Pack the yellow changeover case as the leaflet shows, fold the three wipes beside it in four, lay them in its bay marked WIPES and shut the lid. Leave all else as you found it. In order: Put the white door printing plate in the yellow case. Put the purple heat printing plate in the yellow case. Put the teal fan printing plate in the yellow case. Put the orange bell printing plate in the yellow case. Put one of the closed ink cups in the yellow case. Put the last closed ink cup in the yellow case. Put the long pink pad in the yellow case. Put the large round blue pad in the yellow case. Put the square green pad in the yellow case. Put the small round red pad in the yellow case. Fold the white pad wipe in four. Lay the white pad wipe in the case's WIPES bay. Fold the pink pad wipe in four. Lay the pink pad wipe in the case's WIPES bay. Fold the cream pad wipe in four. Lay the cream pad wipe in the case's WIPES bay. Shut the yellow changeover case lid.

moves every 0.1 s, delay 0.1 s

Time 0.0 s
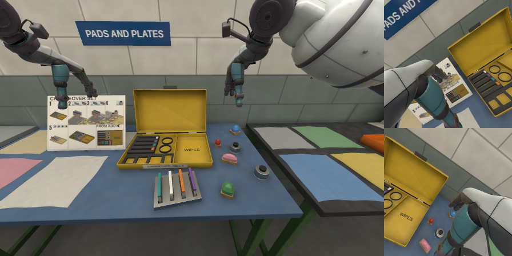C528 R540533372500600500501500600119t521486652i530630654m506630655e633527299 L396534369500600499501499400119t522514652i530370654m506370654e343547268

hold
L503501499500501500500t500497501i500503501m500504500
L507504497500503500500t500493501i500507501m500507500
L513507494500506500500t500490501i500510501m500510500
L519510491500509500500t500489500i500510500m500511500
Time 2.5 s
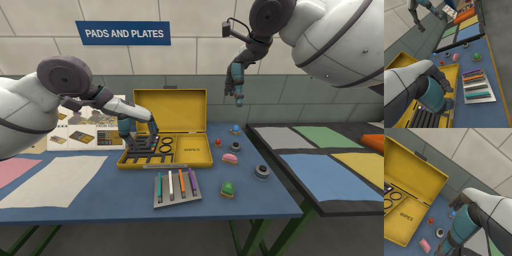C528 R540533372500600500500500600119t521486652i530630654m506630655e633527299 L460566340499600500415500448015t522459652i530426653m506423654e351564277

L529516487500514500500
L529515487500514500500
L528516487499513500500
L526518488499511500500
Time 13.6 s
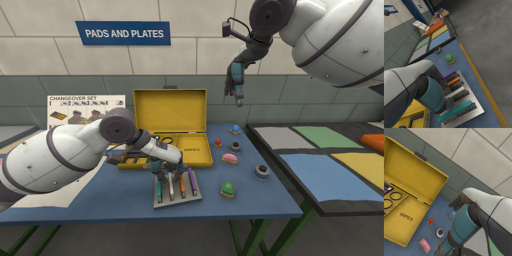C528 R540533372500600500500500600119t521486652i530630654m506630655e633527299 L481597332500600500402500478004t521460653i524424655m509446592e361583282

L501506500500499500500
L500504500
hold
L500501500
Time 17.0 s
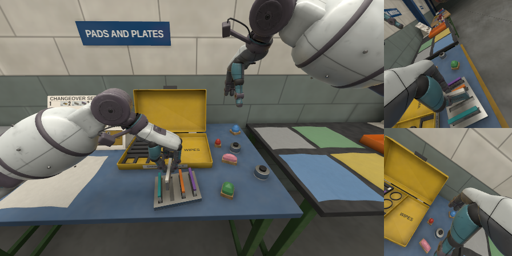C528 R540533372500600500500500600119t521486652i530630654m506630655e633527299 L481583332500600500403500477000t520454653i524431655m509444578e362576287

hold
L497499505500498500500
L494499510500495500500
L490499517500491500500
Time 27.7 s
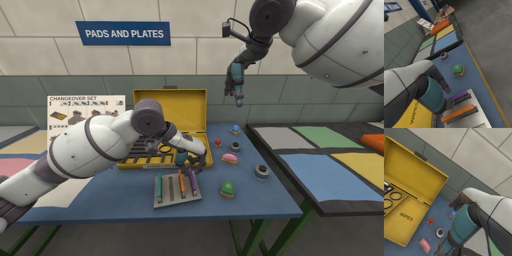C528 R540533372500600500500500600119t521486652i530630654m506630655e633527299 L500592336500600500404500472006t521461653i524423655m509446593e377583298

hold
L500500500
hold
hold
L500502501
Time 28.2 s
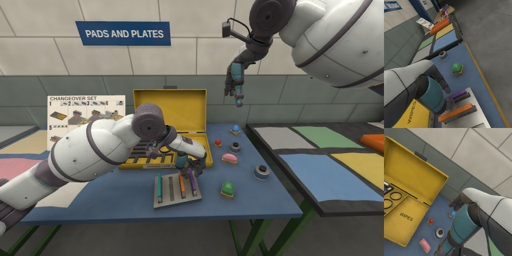C528 R540533372500600500500500600119t521486652i530630654m506630655e633527299 L500595336500600500404500472006t521461653i524423655m509446593e376584297

L500504501
L500506500
L500507500
L501509500
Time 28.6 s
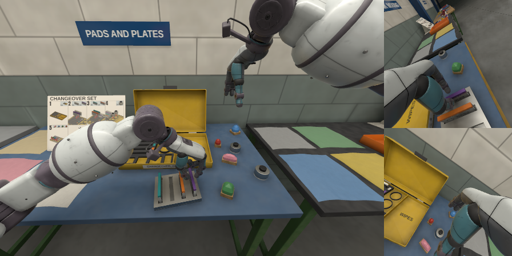C528 R540533372500600500500500600119t521486652i530630654m506630655e633527299 L501597336500600500404500472006t521461653i524423655m509446593e376585297

L501509500
L500507500
L500504500
L500502500
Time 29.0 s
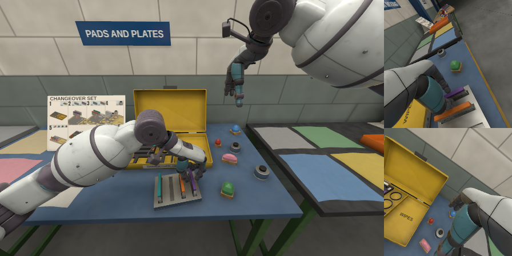C528 R540533372500600500500500600119t521486652i530630654m506630655e633527299 L501600336500600500404500472006t521461653i524423655m509446593e376586296

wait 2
Lt500498500i500504500
Lt500496500i500505500
Li501505500
Lt500496500i501506500
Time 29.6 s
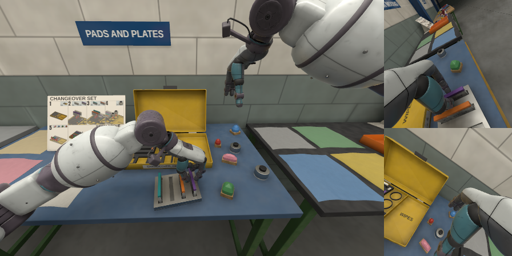C528 R540533372500600500500500600119t521486652i530630654m506630655e633527299 L501600336500600500404500472002t521458653i524427655m509446593e376587296

Lt500497500i501505500
Lt500501500i500501499
Lt501495498i501506497m500500499
Lt501488496i502512495m500500496
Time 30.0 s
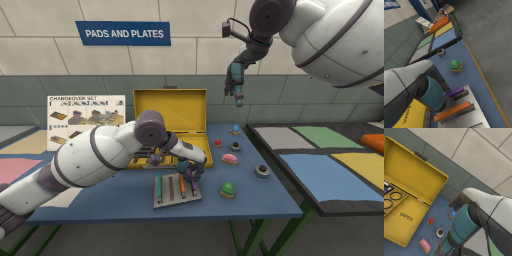C528 R540533372500600500500500600119t521486652i530630654m506630655e633527299 L501600336500600500404500472000t521457653i525430656m509446593e376587296

Lt502484495i503516495
Lm500500496
Lm500500496
Lm500500496
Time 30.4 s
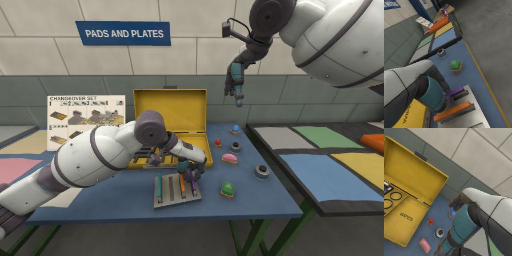C528 R540533372500600500500500600119t521486652i530630654m506630655e633527299 L501600336500600500404500472000t522456653i526431655m509446588e376587296

Lm500500496
Lm500500496
hold
L500499500m500500496
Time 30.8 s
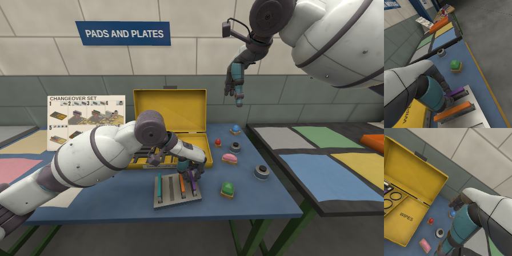C528 R540533372500600500500500600119t521486652i530630654m506630655e633527299 L501600336500600500404500472000t522456653i526431655m509446583e376587296

L500497500
L500495500
L500493500i501514494m500498498
L500487500
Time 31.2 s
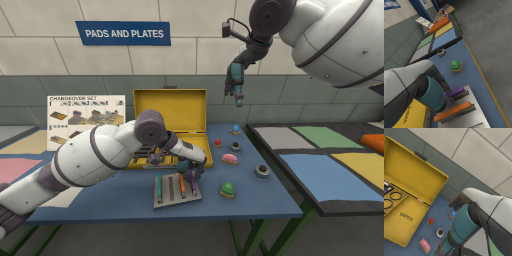C528 R540533372500600500500500600119t521486652i530630654m506630655e633527299 L501599336500600500404500472000t522456653i526431655m509446580e376586296

L500479500
L499471500
L499468500e502481510
L496471504500498500500
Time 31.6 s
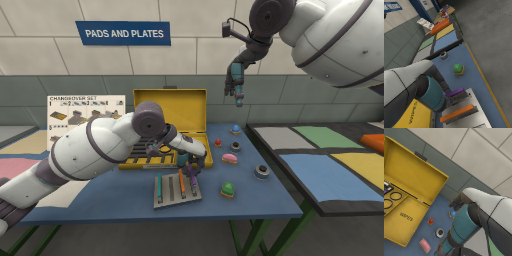C528 R540533372500600500500500600119t521486652i530630654m506630655e633527299 L501592336500600500404500472000t521456653i525431654m509444578e377583298

L491479510500494500500
L484487516500491500500
L479494520500488500500
L477498523500486500500
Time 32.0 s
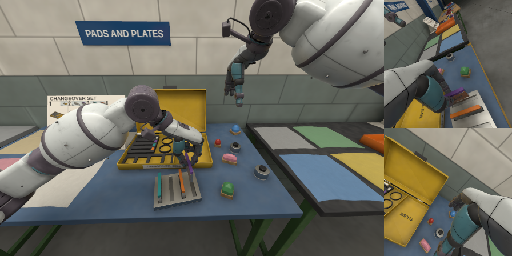C528 R540533372500600500500500600119t521486652i530630654m506630655e633527299 L497582340500600500406500465000t521456653i525431654m509444578e375577300

L477499524501486500500
L476499524501486500500
L476499524501486500500
L476499524501486500500
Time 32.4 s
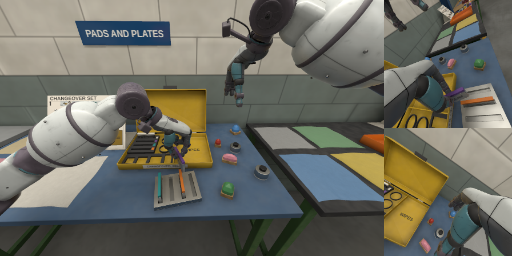C528 R540533372500600500500500600119t521486652i530630654m506630655e633527299 L487582350500600500416500446000t521456653i525431654m509444578e370576295

L476499524501485500500
L477500523501485500500
L477500523501486500500e491495493
L476499524501486500500e492494494
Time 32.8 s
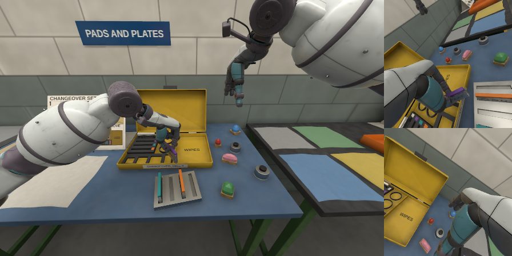C528 R540533372500600500500500600119t521486652i530630654m506630655e633527299 L477582360501600501429501429000t521456653i525431654m509444578e366575292

L476498524501486500500e494496495
L476499524501486500500e495497496
L477500524501486500500
L477499524501486500500
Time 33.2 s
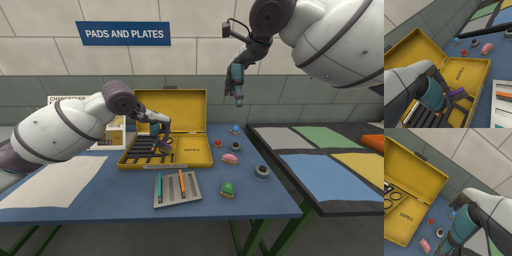C528 R540533372500600500500500600119t521486652i530630654m506630655e633527299 L465583372501600502447502415000t521456653i525431654m509444578e363573290

L477498524501486500500
L476498523501485500500
L477499523501485500500
L477499524501486500500
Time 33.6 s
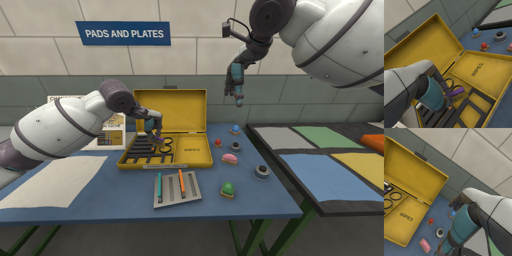C528 R540533372500600500500500600119t521486652i530630654m506630655e633527299 L455583382501600502467502406000t521456653i525431654m509444578e363572289

L477499524501486500500
L477499524501486500500
L477499524501486500500e502495504
L477499524501486500500e503494505
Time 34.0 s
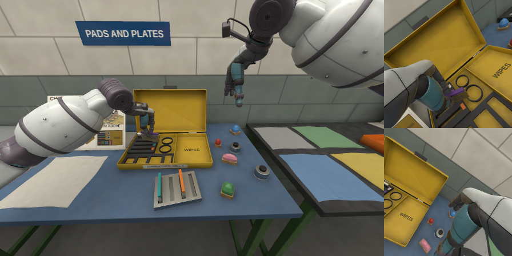C528 R540533372500600500500500600119t521486652i530630654m506630655e633527299 L446583391501600503484503401000t521456653i525431654m509444578e364572290

L477498523501485500500
L478501522501486501500
L481505520501488501500t503485495i502513495
L487511514500492500500
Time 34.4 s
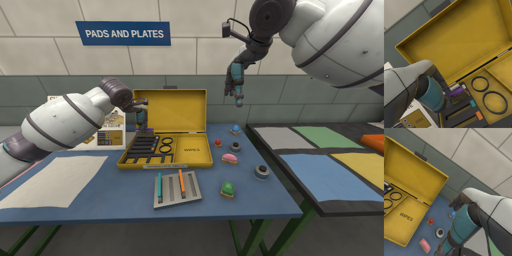C528 R540533372500600500500500600119t521486652i530630654m506630655e633527299 L435584402500600503508503400000t521456653i525431654m509444578e366571293

L493517508500495500500
L497518503
L500515500
L501509499
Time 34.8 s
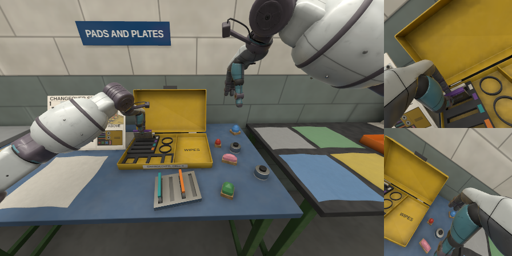C528 R540533372500600500500500600119t521486652i530630654m506630655e633527299 L432590405500600503514503401000t521456652i525431655m509444578e367573293

hold
hold
L500499500
hold
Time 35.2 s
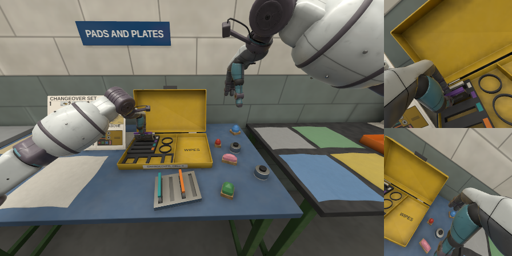C528 R540533372500600500500500600119t521486652i530630654m506630655e633527299 L432592405500600503514503401000t521456652i525431655m509444578e366575292

hold
L500500500
L500501500
L501503500501500501500
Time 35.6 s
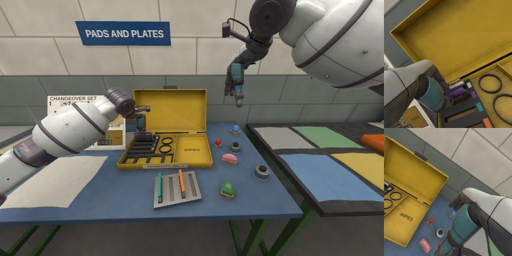C528 R540533372500600500500500600119t521486652i530630654m506630655e633527299 L432593406500600503514503401000t521456652i525431655m509444578e366575292

L501504500
L500505500
L500505500e498500498
L500505500e498500498
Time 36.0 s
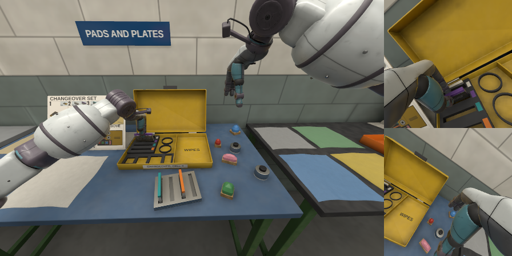C528 R540533372500600500500500600119t521486652i530630654m506630655e633527299 L432595406499600504514504401000t521456652i525431655m509444578e366576292

L500504500e498500498
L500504499
L500504499
L500504500
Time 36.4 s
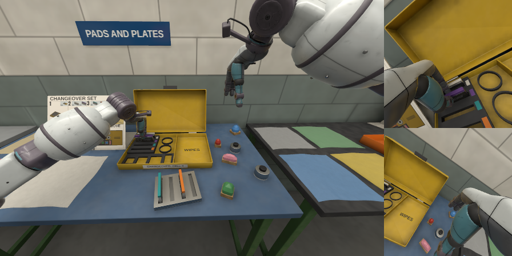C528 R540533372500600500500500600119t521486652i530630654m506630655e633527299 L432598406499600504514504401000t521456652i525431655m509444578e366576291

L500504500
hold
L501500500
L500499500
